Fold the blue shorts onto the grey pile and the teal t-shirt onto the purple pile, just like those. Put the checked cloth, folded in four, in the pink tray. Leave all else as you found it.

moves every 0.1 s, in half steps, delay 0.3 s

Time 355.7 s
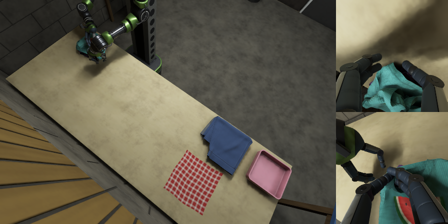C568 R375753472491564424412530536000t500496645i512499646m488503648e396699597 L389769452498597525403504475042t500530646i512471647m488471646e468701503

L500516518
L504512520
L506508520
L509504522
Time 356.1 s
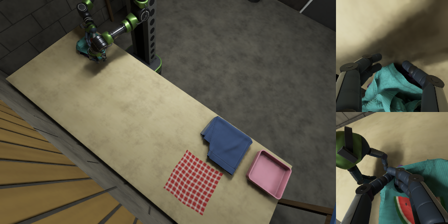C568 R375753472491564424412530536000t500496645i512499646m488503648e396699597 L388772455498597525403504475042t500530646i512471647m488471646e469701503

L511502523
L510500520
L508500515
hold
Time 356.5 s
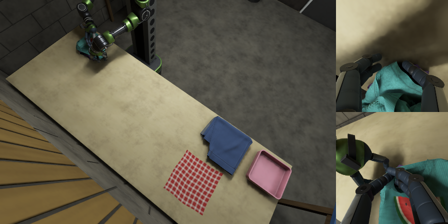C568 R375753472491564424412530536000t500496645i512499646m488503648e396699597 L389773459498597524403504475042t500530646i512471647m488471646e471701506

hold
L501498503
hold
hold
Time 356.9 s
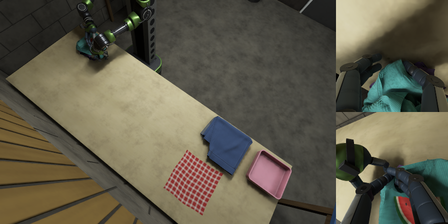C568 R375753472491564424412530536000t500496645i512499646m488503648e396699597 L390773461498597525403504475042t500530646i512471647m488471646e473701507

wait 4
L499498502t500495500i500506500m500505500
hold
L496500503t500495500i500506500
L495500502t500495500i500506500m500505500
Lt500495500i500506500
L496498500t500495500i500506500m500504500
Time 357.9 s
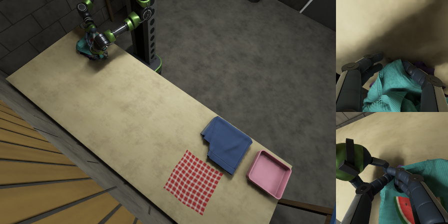C568 R375753472491564424412530536000t500496645i512499646m488503648e396699597 L390773461498597525403504475033t500526646i512476647m488475646e472701507

L496498503t500495500i500506500m500505500
L495498502t500495500i500506500
Lt500495500i500506500m500505500
L496500500t500495500i500506500m500505500
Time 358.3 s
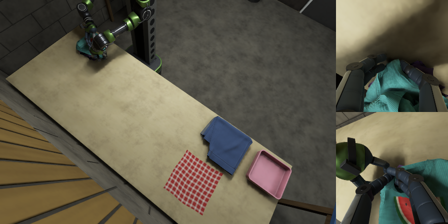C568 R375753472491564424412530536000t500496645i512499646m488503648e396699597 L389773461498597525403504475022t500520646i512482647m488480646e472701506

L496500500t500495500i500506500m500505500
L496500500t500495500i500506500m500505500
Lt500495500i500506499m500505500
Lt500495500i500506499m500505500
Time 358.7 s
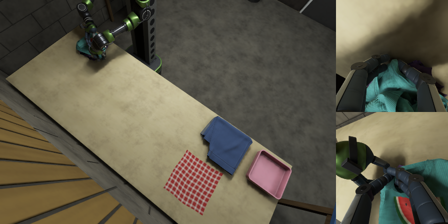C568 R375753472491564424412530536000t500496645i512499646m488503648e396699597 L388773461498597525403504475010t500514646i512489647m488485646e471701506

L501500503t500495500i500506500m500505500
Lt500495500i500505500m500505500
Lt500494500i500505500m500505500
Lt500494499m500505500
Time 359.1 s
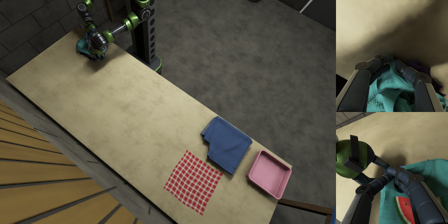C568 R375753472491564424412530536000t500496645i512499646m488503648e396699597 L387773461498597525403504475000t500508646i512495646m488491647e471701505

Lt500497499m500506500
Lt500492496i500507497m500505497
Lt500482491i500514494m500512494
Lt500474485i500520489m500518489
Lt500473484i500522488m500520489
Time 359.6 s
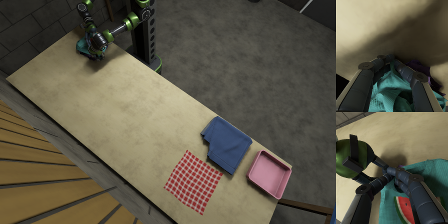C568 R375753472491564424412530536000t500496645i512499646m488503648e396699597 L387773461498597524403504475000t500505646i512497648m488495647e471701505

Lt500474484
hold
L502500501
L501496498502504501500
L501490494503506504500
L501480487504512506500
L501474483505516509500t500480489i500517492m500515493
L501474485506520510500t500486493i500512494m500510495
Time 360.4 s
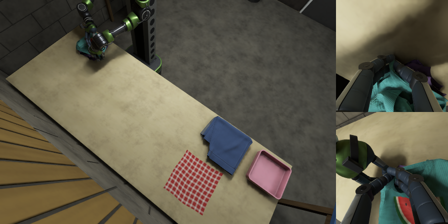C568 R375753472491564424412530536000t500496645i512499646m488503648e396699597 L387772460498597525403504476000t500504646i512497647m488496647e471701505

L499480488506522510500t500487494i500511495m500509496
L497484492506522510500
L495486496506522510500
L495486496506524510500
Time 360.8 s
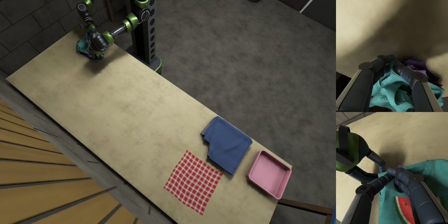C568 R375753472491564424412530536000t500496645i512499646m488503648e396699597 L387768458496596529401499487000t500504646i512497647m488495647e469701503

L495488496506524510500
L496488494506524510500
L496488494506524510500
L495488497506524510500
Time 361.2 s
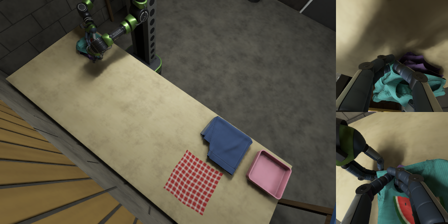C568 R375753472491564424412530536000t500496645i512499646m488503648e396699597 L386766457494594533400493502000t500505646i512497647m488495647e466701500

L492488498506524511500
L491490500504524511500
L488490501504522511500
L488490501506522511500
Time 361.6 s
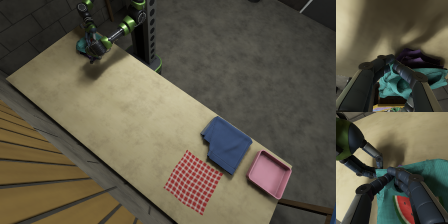C568 R375753472491564424412530536000t500496645i512499646m488503648e396699597 L385764456494592538402487516000t500504646i512497647m488495647e463700496

L488490503506522511500
L488490503506524511500
L487490505506524511500
L483492508506524511500
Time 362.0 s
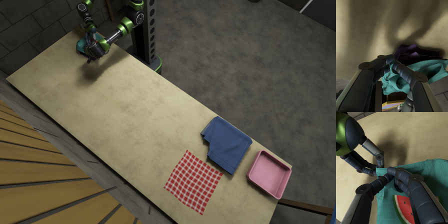C568 R375753472491564424412530536000t500496645i512499646m488503648e396699597 L383763456493591541406480529000t500504646i512497647m488495647e460699492

L481494511506522511500
L482494509505520509500
L487494509504514506500
L493496506502508505500
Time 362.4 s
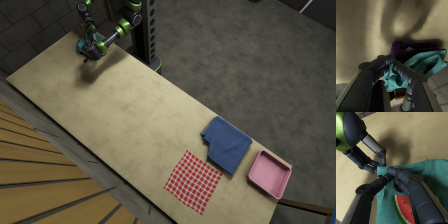C568 R375753472491564424412530536000t500496645i512499646m488503648e396699597 L380761457493589545413472541000t500504646i512497647m488495647e456697487

L498498504501504503500
hold
hold
hold
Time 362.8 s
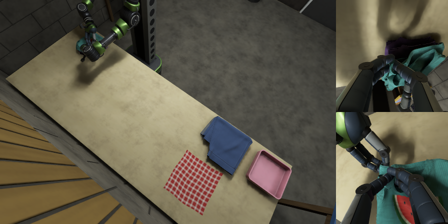C568 R375753472491564424412530536000t500496645i512499646m488503648e396699598 L378761458493588547417469546000t500504646i512497648m488495647e454696486

hold
R501498503498500499500 L504496500500500504500
R502496505 L507494499503500508500
R503494508496502500500 L515490496506498516500
R504492511493504501500 L519488493510498520500
R504492511491504500500 L521488492510498525500
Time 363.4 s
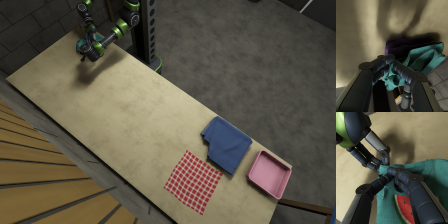C568 R375753472491564423412531536000t500496645i512499646m488503648e396698598 L378761458492588547418468546000t500504646i512497648m488495647e454696486

R504492511491504500500 L521486492510500525500
R504492511493504501500 L521486492510500525500
R502492510493504501500 L519486493511500523500
R501494507495502502500 L510482498
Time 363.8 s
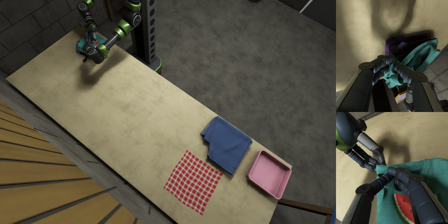C568 R375751473490561421412532536000t500496645i512499646m488503648e397698600 L381759457481583552422455543000t500504646i512497648m488495647e457697486

R502496505 L499480502
R503498504497500501500 L491480505502502501500
L489484504501502498500
R501500503 L494488504
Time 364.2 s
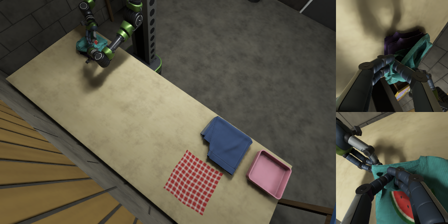C568 R375750475488558419413533536000t500496645i512499646m488503648e398697602 L383756456471577556428444540000t500504646i512497648m488495647e459697486

L497494501501500498500
hold
L502498501
hold
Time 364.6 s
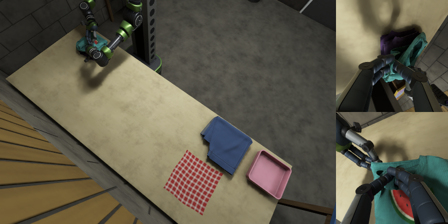C568 R375750475488557419413533536000t500496645i512499646m488503648e398697603 L382753456472577557428444541000t500504646i512497648m488495647e458697485

L501498503
L496498505501500503500
L490496506
L485492508502500505500
L479492512502500505500
